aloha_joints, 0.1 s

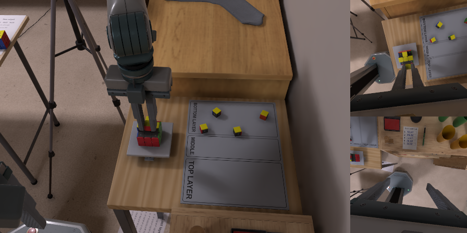R joints 100 36 -78 131 -72 98 -83, 422 -132 1196, 0 0 -100, 0 -100 0, 128. L joints 78 57 -91 127 -102 85 -16, 470 274 980, 1 0 -100, 100 4 1, 17. Torso joints 814. Base. Camera 648 -197 1603, -14 62 -77, 98 17 -5
[1.360, 0.992, -1.585, 2.224, -1.788, 1.488, -0.284, 0.13, 1.750, 0.628, -1.365, 2.288, -1.256, 1.706, -1.444, 1.00, 0.814, 0.000, 0.000, 0.000]

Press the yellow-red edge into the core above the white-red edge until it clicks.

[1.350, 0.988, -1.587, 2.236, -1.793, 1.487, -0.233, 0.00, 1.750, 0.628, -1.365, 2.289, -1.256, 1.706, -1.444, 1.00, 0.814, 0.000, 0.000, 0.000]
